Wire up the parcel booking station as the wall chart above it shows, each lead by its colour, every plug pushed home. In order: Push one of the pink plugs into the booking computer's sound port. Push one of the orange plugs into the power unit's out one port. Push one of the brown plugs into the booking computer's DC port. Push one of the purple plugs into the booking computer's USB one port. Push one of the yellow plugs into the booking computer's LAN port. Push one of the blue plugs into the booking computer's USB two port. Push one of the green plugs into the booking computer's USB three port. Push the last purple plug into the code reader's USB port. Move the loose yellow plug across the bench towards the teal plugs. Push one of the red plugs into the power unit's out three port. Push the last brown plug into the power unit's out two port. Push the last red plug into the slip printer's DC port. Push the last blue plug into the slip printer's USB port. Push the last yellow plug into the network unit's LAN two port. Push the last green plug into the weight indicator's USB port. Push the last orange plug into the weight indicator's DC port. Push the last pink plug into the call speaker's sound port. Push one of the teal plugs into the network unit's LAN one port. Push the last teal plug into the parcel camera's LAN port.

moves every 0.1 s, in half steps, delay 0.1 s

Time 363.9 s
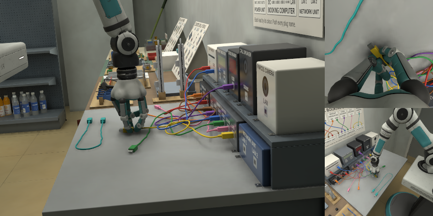C514 R467584574500600500600500499030t500528600i513496648m512517647r488517647l486496648e426428556

R443464444490458498500
R444474425486440497500
R458480412483432495500
R480484395482430497500
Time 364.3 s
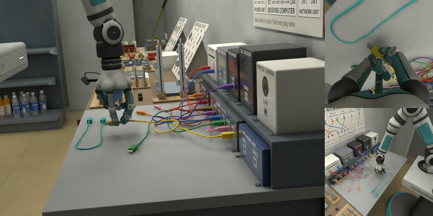C514 R456577561504600493595499532030t500528600i513495648m512517647r488517646l486495648e417420550

R502490382482430497500
R516492375484434496500
R520492376486438497500
R521492375486440497500
